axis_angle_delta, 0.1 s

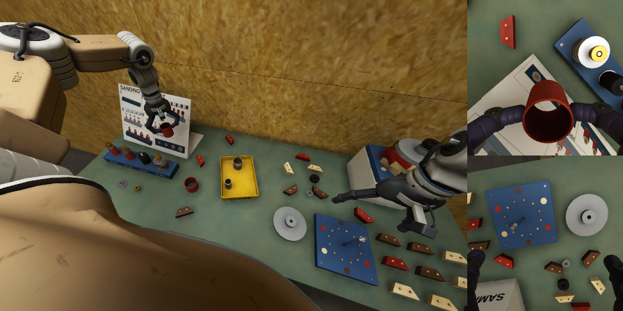R 356 -199 263, 0 0 -100, 0 100 0, 126, tips 0 -74 146, 0 74 147. L 398 532 194, 0 0 -100, -87 49 0, 39, tips 0 31 130, 0 -25 130. Base. Head 28 51. Camera 84 39 659, 55 29 -79, 47 -88 0

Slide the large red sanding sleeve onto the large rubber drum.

right position: 0.0 -0.1 0.0; rotation: 0.94 -0.29 -0.19 0.1
left position: 0.0 -0.1 0.1; rotation: 0.85 0.41 -0.34 0.1; gripper: 2.4; thumb: 0.0 -0.5 -0.2; index: 0.0 0.8 -0.3
base: -0.4 1.5 5.1
